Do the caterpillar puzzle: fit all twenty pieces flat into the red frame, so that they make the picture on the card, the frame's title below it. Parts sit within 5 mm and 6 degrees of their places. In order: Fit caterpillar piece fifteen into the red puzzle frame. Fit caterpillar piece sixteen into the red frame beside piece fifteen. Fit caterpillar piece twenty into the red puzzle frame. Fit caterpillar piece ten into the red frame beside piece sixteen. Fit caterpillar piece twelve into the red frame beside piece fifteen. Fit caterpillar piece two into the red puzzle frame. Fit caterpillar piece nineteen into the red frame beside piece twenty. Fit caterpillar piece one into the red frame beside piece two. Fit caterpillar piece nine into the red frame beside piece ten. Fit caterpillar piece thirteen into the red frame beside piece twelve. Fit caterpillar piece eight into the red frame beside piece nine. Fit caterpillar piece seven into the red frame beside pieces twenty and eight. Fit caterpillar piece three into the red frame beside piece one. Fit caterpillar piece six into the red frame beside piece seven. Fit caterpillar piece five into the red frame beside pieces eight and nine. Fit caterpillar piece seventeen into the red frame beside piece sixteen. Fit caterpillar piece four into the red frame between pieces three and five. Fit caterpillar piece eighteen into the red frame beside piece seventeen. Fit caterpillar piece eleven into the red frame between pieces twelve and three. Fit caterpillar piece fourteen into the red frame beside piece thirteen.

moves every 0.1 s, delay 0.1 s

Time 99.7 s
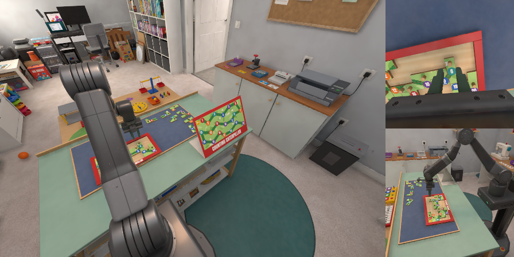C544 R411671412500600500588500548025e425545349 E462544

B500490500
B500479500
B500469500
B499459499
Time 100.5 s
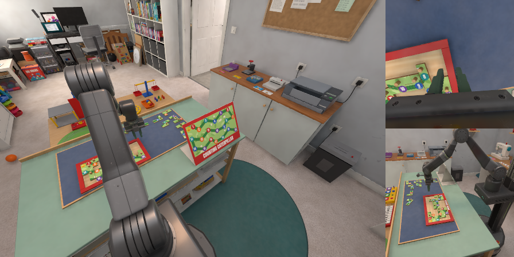C543 R417672417500600500588500547025e434548356 E462544

B499433500
B499434500
B500436499
B500439499
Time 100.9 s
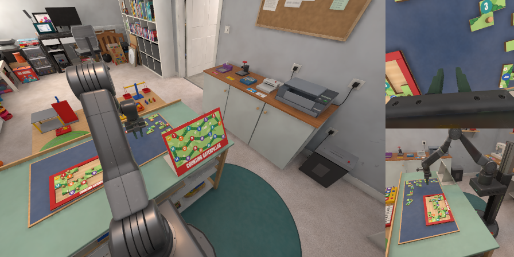C543 R416671416500600501588500548025e431548354 E462544

B500443499
B499449500
B499456500
B500465500
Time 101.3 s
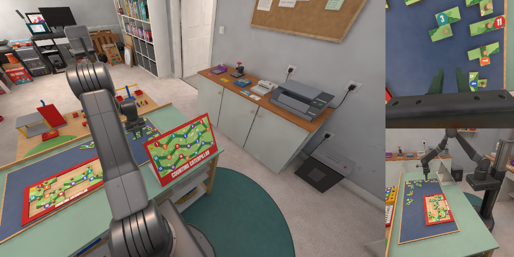C543 R416672416500600501588500548025e431548354 E462544

B500476500
B499484497
hold
hold
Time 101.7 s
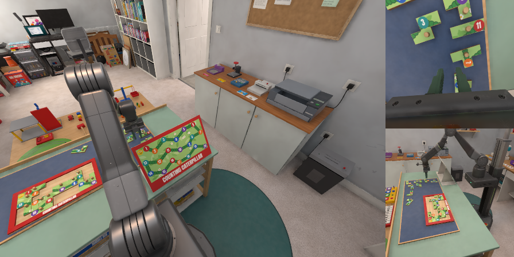C543 R412672415499600500588501548025e426548353 E462544

hold
hold
hold
hold
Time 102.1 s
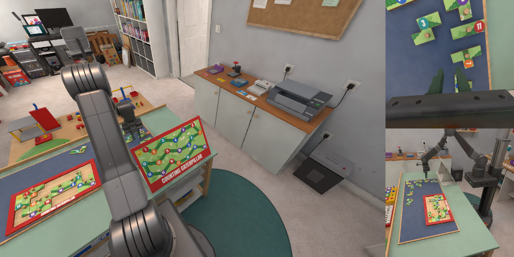C543 R411672413500600501588500548025e425548352 E462544

hold
hold
hold
hold
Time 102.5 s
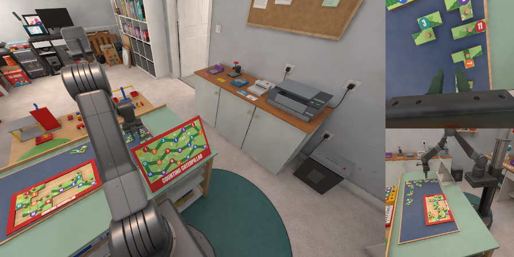C543 R411672413500600501588500548025e426548352 E462544

R510512511500495500500
R519521521499490500500
R522525525499489500500
R518521521500491500500
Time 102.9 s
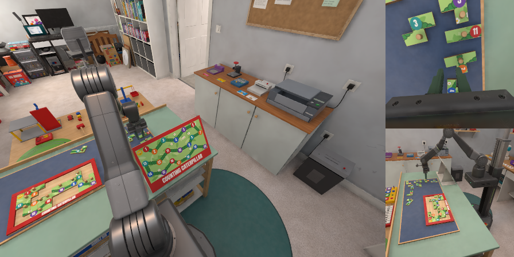C543 R417678420500600500582500557025e428554358 E462544

R511513512500494500500
R504505505
hold
hold
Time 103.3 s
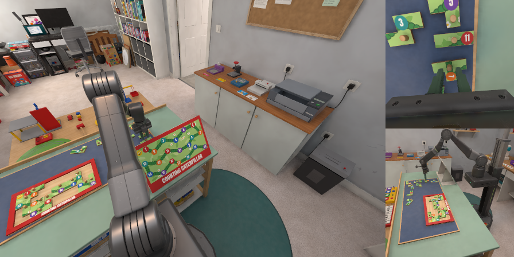C543 R420681423500600500579501561025e429557361 E462544

hold
hold
R500503503
R499504503
R500504503
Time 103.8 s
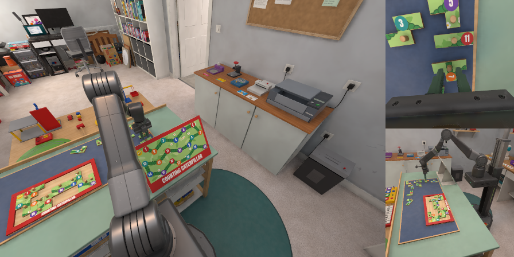C543 R420681423500600500579500561025e429557361 E462544

hold
hold
hold
R499505500
R499509500
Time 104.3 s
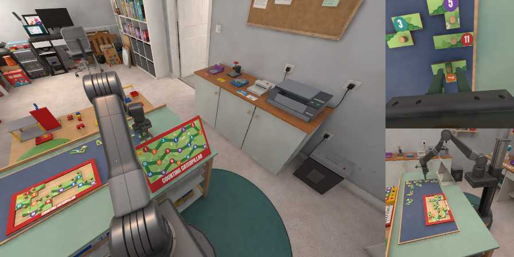C543 R420682423500600500579500561025e429558361 E462544

R500513500
R501514501
R500513501
R500509502
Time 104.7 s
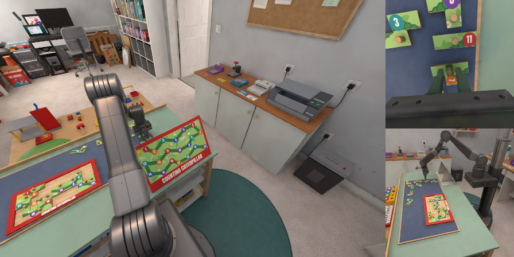C543 R420686423500600500579500561025e429560363 E462544

R500505501500500499500
hold
hold
R500502501500500500475
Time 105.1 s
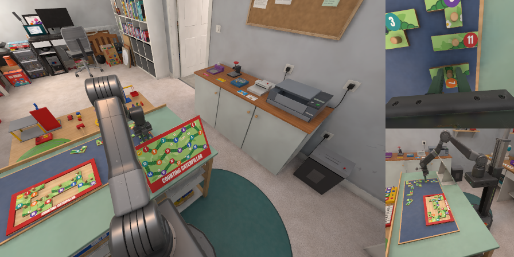C543 R420688423501600500579499561025e428562363 E462544

hold
hold
hold
hold
hold
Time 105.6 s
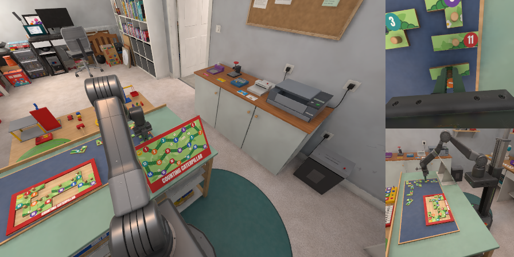C543 R420688423501600500579499561011e428562363 E462544

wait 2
R500493502
R499484501
R495478496500497500500
R489479490499493500500
R477485480499487500500
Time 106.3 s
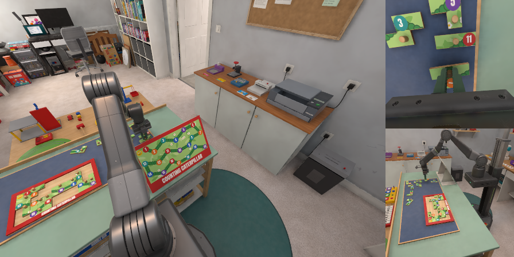C543 R419681422500600500578499563011e428557360 E462544

R466491471500480500500
R458495463500475500500
R455498459499473500500
R453500458499472500500
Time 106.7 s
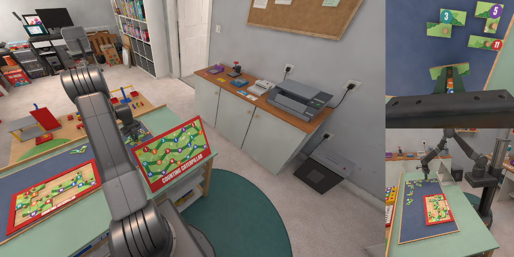C543 R405676410501600500558499581011e421550351 E462544

R452500458499471501500
R452501457500471501500
R452502457500472501500
R452502457499472500500
